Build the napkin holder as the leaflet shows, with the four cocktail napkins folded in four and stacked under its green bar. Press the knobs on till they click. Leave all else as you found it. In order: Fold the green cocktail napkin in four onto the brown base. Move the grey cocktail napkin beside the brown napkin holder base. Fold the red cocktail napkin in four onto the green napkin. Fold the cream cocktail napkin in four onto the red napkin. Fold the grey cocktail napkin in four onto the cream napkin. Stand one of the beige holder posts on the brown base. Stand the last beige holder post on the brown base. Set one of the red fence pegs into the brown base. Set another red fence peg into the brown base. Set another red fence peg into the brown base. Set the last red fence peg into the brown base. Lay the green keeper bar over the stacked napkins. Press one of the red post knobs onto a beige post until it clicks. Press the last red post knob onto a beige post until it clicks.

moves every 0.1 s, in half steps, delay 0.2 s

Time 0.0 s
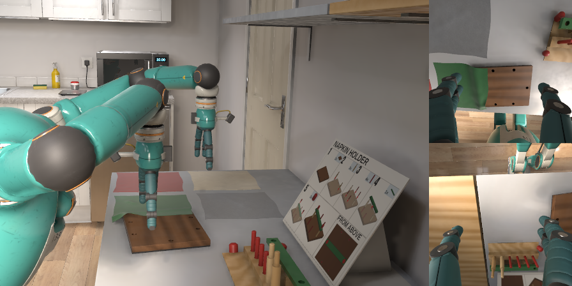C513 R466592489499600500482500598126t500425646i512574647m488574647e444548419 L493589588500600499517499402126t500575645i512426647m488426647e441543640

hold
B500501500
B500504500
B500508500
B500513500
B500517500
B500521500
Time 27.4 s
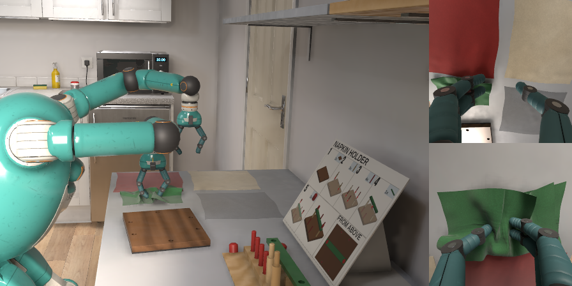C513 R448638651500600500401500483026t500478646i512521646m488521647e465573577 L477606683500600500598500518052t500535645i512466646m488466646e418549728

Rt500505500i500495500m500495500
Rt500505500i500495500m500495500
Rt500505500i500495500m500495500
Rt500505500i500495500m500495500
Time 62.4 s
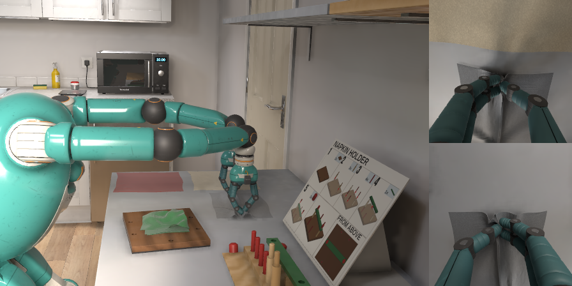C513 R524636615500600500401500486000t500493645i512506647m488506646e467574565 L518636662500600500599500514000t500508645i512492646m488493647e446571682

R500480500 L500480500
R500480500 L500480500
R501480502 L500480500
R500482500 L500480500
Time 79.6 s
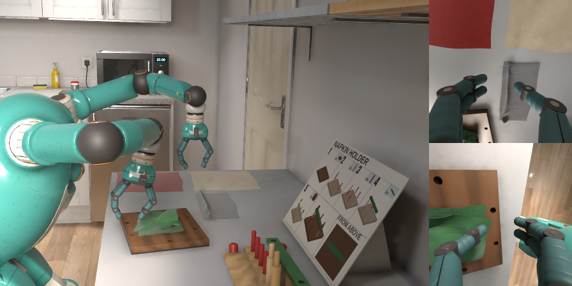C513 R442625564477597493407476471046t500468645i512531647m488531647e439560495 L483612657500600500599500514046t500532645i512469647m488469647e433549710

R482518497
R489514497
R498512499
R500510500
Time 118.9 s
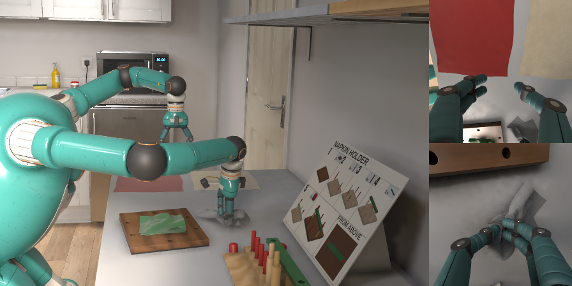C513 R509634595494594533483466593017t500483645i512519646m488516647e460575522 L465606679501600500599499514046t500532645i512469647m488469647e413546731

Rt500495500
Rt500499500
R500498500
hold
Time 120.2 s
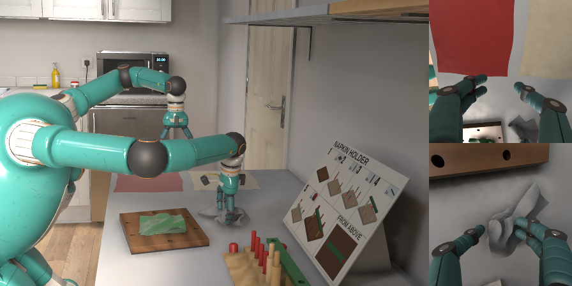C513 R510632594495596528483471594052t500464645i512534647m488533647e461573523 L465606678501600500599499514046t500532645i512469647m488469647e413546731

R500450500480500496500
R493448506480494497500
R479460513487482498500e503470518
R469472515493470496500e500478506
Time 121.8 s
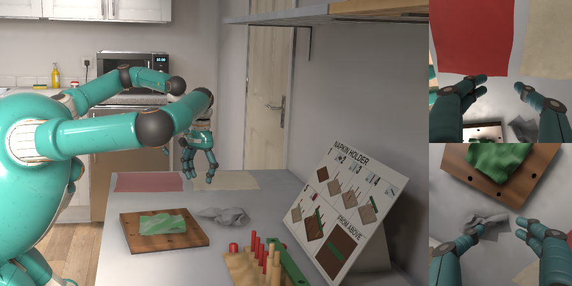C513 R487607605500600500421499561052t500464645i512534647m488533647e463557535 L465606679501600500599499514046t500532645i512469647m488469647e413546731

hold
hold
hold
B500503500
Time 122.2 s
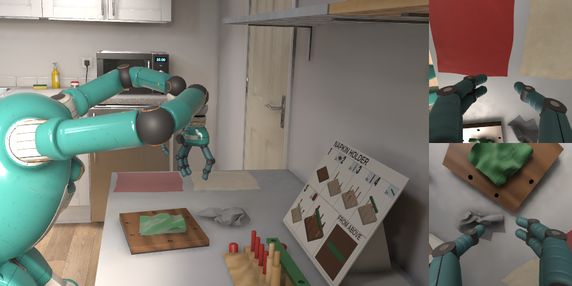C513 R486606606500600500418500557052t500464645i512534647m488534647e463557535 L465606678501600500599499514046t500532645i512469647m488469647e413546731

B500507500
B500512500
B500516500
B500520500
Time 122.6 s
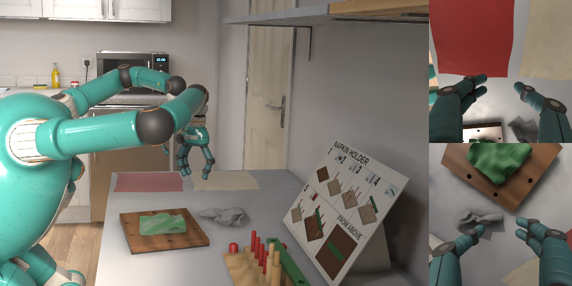C513 R486606608500600500418500557052t500464645i512534647m488534647e463557536 L465606680501600500599499514046t500532645i512469647m488469647e413546732

B500524500
B500527500
B500530500
B500532501
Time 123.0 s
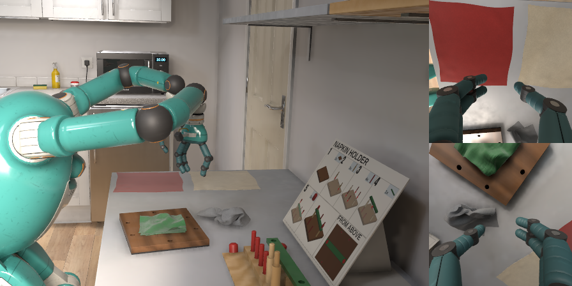C513 R484606618500600500418500557052t500464645i512534647m488534647e461557547 L463606691501600500599499514046t500532645i512469647m488469647e411546743

B500534501
B500536500
B500537500
B500538500
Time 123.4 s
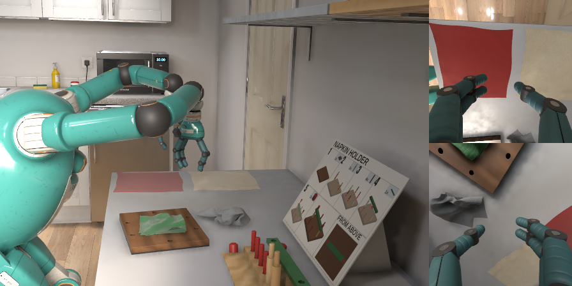C513 R481606631500600500418500557052t500464645i512534647m488534647e460557558 L461606703501600500599499514046t500532645i512469647m488469647e409546754

B500538500
B500538500
B500537500
B500536500
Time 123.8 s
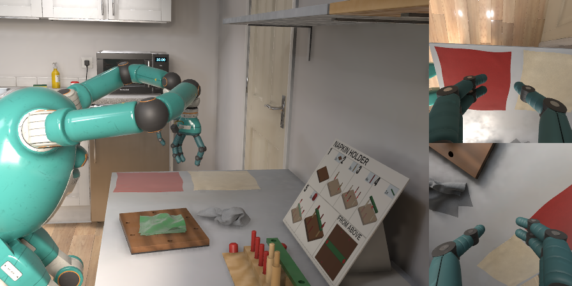C513 R478606649500600500418500557052t500464645i512534647m488534647e456557578 L458606722501600500599499514046t500532645i512469647m488469647e405546774

B500534501
B500532501
B500529500
B500526500
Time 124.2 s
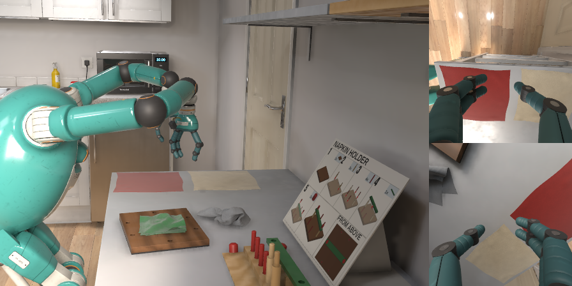C513 R476606664500600500418500557052t500464645i512534647m488534647e453557593 L455606737501600500599499514046t500532645i512469647m488469647e402546789

B500522500
B500519500
B500515500
B500511500
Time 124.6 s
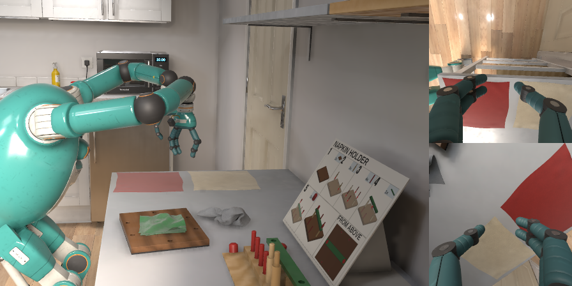C513 R474606673500600500418500557052t500464645i512534647m488534647e452557601 L453606746501600500599499514046t500532645i512469647m488469647e401546797

B500506500
hold
hold
hold
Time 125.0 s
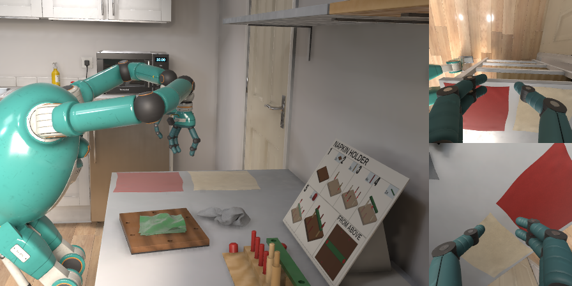C513 R473606677500600500418500557052t500464645i512534647m488534647e451557606 L452606750501600500599499514046t500532645i512469647m488469647e400546802

hold
R496502501500498500500 L498502499t500501500i500499499
R479510498500486500500 L489510483t500503500i500497499m500497499
R459520495500474500500 L477520463i500497500
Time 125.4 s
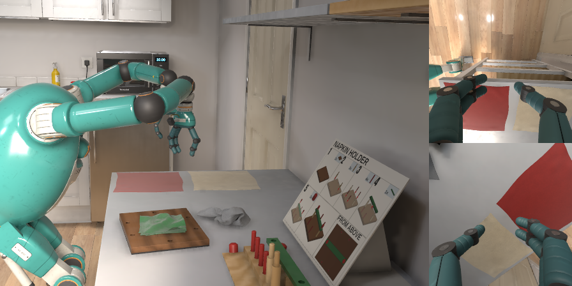C513 R473606677500600500418500557052t500464645i512534647m488534647e451557606 L452606749501600500599499514046t500532645i512469647m488469647e400546802

R450526494500468500500 L470524455
R450526494500468500500 L470526455m500499500
R450524494500468500500 L472526456
R448524494501468502500 L472526456
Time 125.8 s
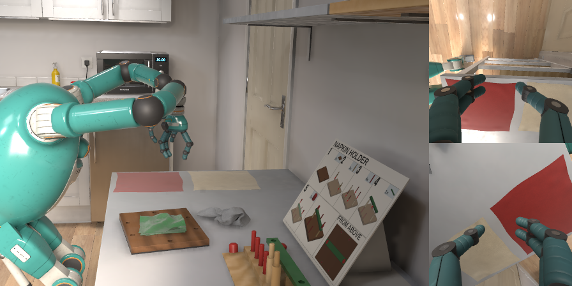C513 R465610676501600500409501541052t500464645i512534647m488534647e451559603 L447610742501600501599499514051t500535645i512467647m488466646e402546800

R448524494501466502500 L470526457
R450526494500466500500e498506492 L471526459
R455526495500468500500 L474524460499500502500
R459526495501470502500 L475524464
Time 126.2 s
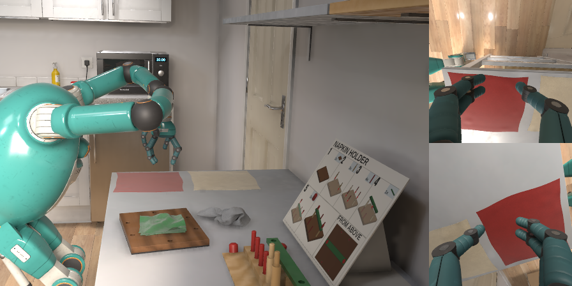C513 R452616675501600500401501514052t500464645i512534647m488534647e450562600 L440617732501600501599499514051t500535645i512466647m488466646e407548797

R465526496501476502500 L481526470
R472526496500484500500 L484528475e516504485
R478526496500488500500 L488528481
R482528497500488500500 L489526484
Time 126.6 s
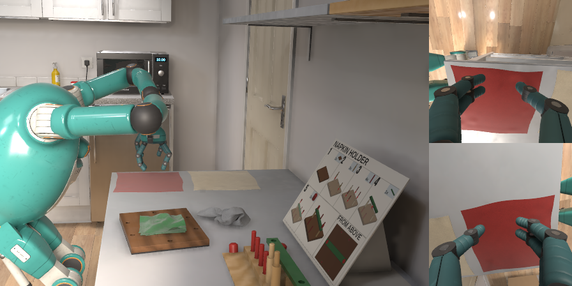C513 R445622674500600500400500496052t500464645i512534647m488534647e450565599 L436622725500600500599500514051t500535645i512466647m488466646e411549793

R487526498500488500500 L492526488
R487524498500488500500 L493526490
R491524498 L494524493
R496524499 L496522495
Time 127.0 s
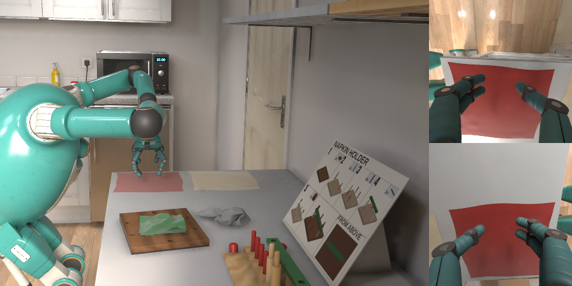C513 R441628673500600500401500487052t500464645i512534647m488534647e450568598 L434628722500600500599500514051t500535645i512466647m488466646e414551791

R498524501 L499522498
R498524501 L500522500
R500524500 L500520500
R500522500 L500518500
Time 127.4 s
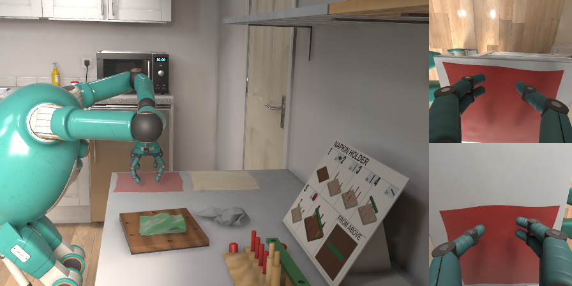C513 R441633673500600500401500486052t500464645i512534647m488534647e450571599 L434633721499600500599501514051t500535645i512466647m488466646e415554790

L500512500
R500504500
hold
hold
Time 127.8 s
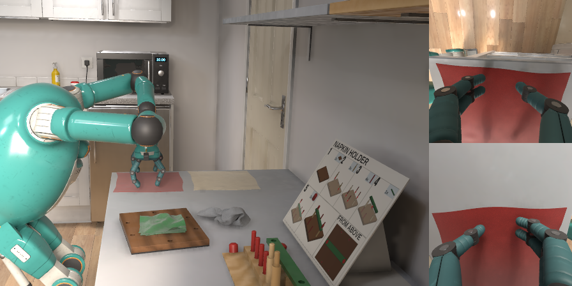C513 R441636673500600500401500486052t500464645i512534647m488534647e451573599 L434635721500600500599500514051t500535645i512466647m488466646e416556790

R500504500 L502504501
R500508500 L507506502
R500508500 L507508502
R499508498 L506508500
R499508498 L504508501
R500508500 L502508499
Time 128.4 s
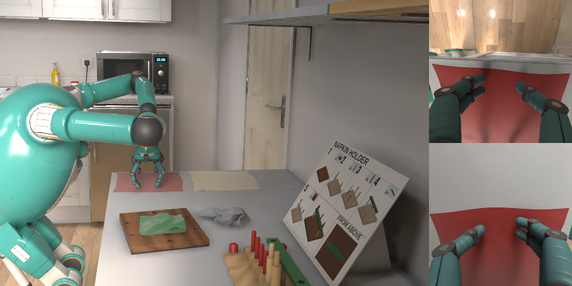C513 R441637673500600500401500486052t500464645i512534647m488534647e451574599 L435636722500600500599500514051t500535645i512466647m488466646e416557790

R500506500 L500506500
hold
hold
Rt500505500i500495500m500495500 Lt500495500i500505500m500505500
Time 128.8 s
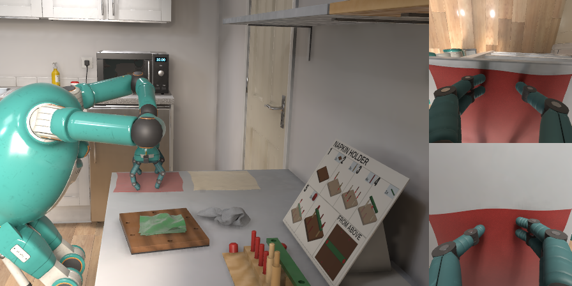C513 R441638673500600500401500486052t500464645i512534646m488533647e450574598 L435638722500600500599500514052t500535645i512467646m488466646e416557790

L500504500
Rt500505500m500495500
R502502501t500505500i500496500m500495500 Lt500495500i500505500m500505500
Rt500505500i500496500m500495500 Li500505500m500505500
Rt500505500i500496500m500495500 Lt500495500i500505500
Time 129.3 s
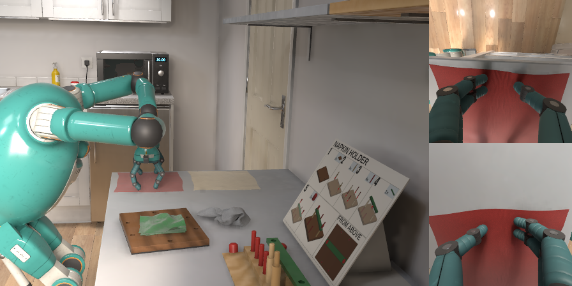C513 R440638673500600500401500486042t500470645i512530646m488529647e450574598 L435638721500600500599500514042t500531645i512471646m488471646e416557790

Rt500505500i500496500m500495500 Lt500495500i500505500m500505500
Rt500505500i500496500m500495500 Li500505500m500505500
Rt500505500i500496500m500495500 Lt500496500i500504500
Rt500505500i500496500m500495500 Lt500496500i500504500m500504500
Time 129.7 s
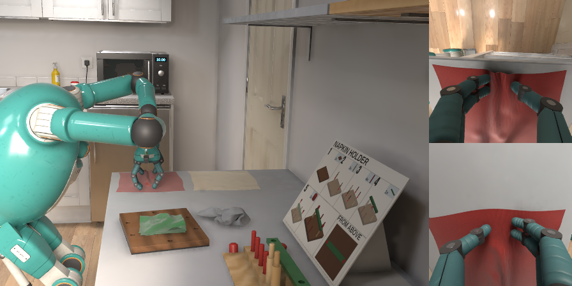C513 R441638673500600500401500486031t500477645i512525646m488523646e451575599 L435638721500600500599500514032t500525645i512477646m488477646e416557790

Rt500505500i500496500m500495500 Lt500496500i500504500m500504500
Rt500505500m500495500 Lt500496500i500504500m500504500
Rt500505500i500496501m500495500 Lt500496500i500504500m500504500
Rt500505500m500495500 Lt500496500i500504500m500504500
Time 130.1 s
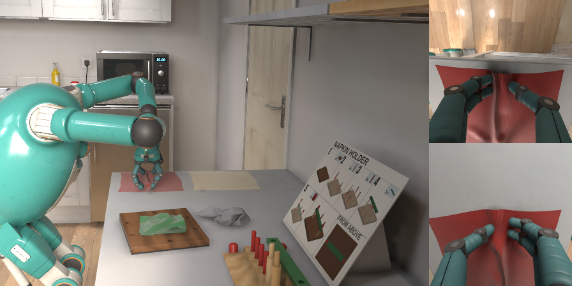C513 R441638673500600501401500486021t500482646i512521646m488519647e451575599 L435638721500600500599500514023t500521645i512481646m488481646e416557790

Rt500505500i500496500m500495500 Lt500496500i500504500m500504500
Rt500505500i500495500m500495500 Lt500496500i500504500m500504500
Rt500505500i500495500m500495500 Lt500496500i500504500m500504500
Rt500505500i500496500m500495500 Lt500496500i500504500m500504500
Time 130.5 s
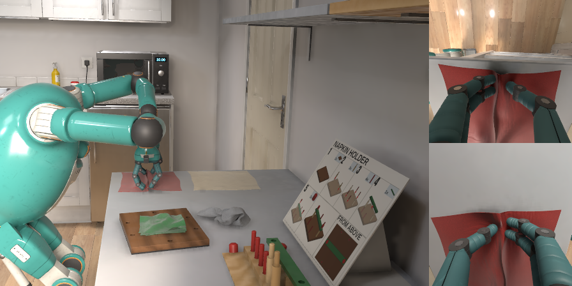C513 R441638673500600500401500486010t500488646i512517646m488513647e451574599 L435638721500600500599500514014t500516645i512485646m488486646e416557790

Rt500505500i500495500m500495500 Li500504500m500504500
Rt500505500i500495500m500495500 Lt500497500i500504500m500504500
Rt500505500i500495500m500495500 Lt500497500i500504500m500504500
Rt500505500i500495500m500494500 Lt500497500i500504500m500504500
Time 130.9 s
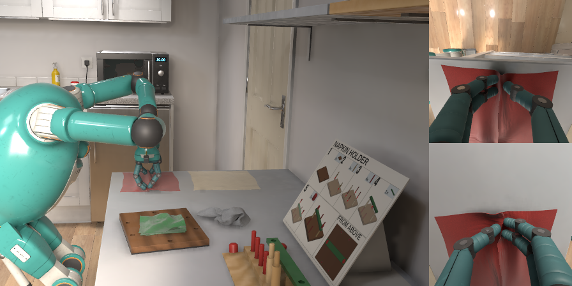C513 R441638673500600501401501486000t500493646i512512646m488508647e451574599 L435638721500600500599500514006t500513645i512489646m488489646e416557790

R499504498i500495500m500494499 Lt500496500i500504500m500504500
Rt500501499i500495500m500496499 Li500505500m500505500
Ri500494500m500498499 Lt500501500m500505500
Ri500494500 Li500501500m500506500
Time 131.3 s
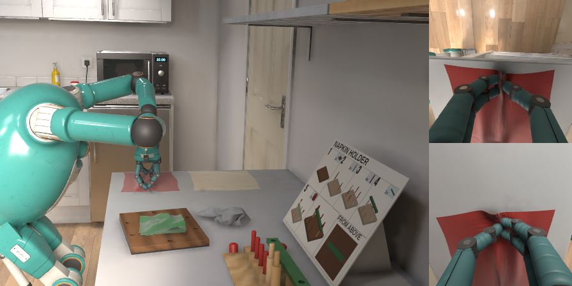C513 R441638673501600501401501486000t500495647i512508647m488506648e450574599 L435638721500600500599500514002t500511645i512492647m488493647e416557790

Rt500503499i500498499m500497499 Lt500497499i500503499m500502499
Rt500508496i500496497m500493497 Lt500491497i500506497m500505497
Rt500513494i500492496m500490496 Lt500486495i500509496m500508496
Rt500516492i500489495m500488494 Lt500486494i500510495m500510495
Rt500515493
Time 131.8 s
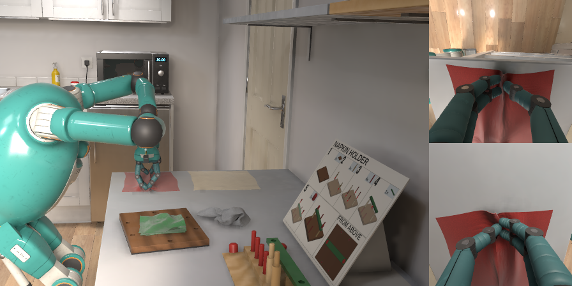C513 R441638673501600501401501486000t500494646i512506647m488505647e450574599 L435638721500600500599500514000t500511645i512493647m488496647e416557790

R500504500 Lm500510495
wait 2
L500504500
R500504500
L499504498
hold
R499504502
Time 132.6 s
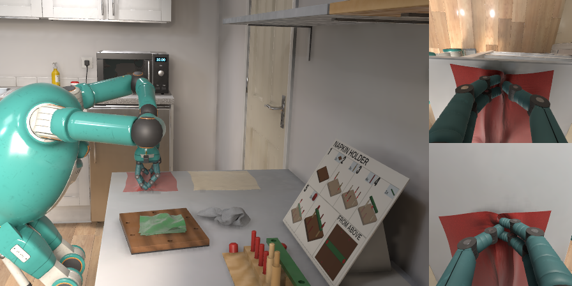C513 R441638673501600500401501486000t500498645i512506647m488501645e451574599 L435638721500600500599500514000t500511645i512493646m488495647e416557789

hold
hold
hold
L499504498
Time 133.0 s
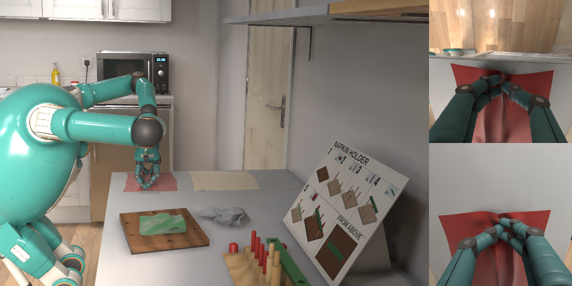C513 R441638674501600500401501486000t500498645i512506647m488501645e451575599 L435638721500600500599500514000t500511645i512493646m488495647e417557789

hold
hold
hold
R501504502
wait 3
Rt500507496i500493496m500496498
R500502500t500490500i500508499m500512501
Rt500474501i500525500m500527502
Rt500469502i500530501m500532502
Rt500474500i500525500m500529500
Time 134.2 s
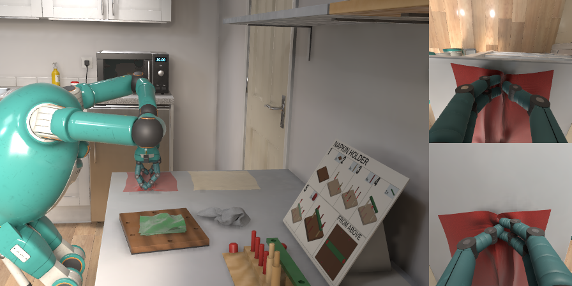C513 R441638674500600500401500486000t500494644i512509646m488505645e451575599 L435638721500600500599500514000t500510645i512493646m488495647e417557789

Ri500518499m500524499
Ri500512499m500518498
Ri500508500m500512499
Rt500499500m500500501
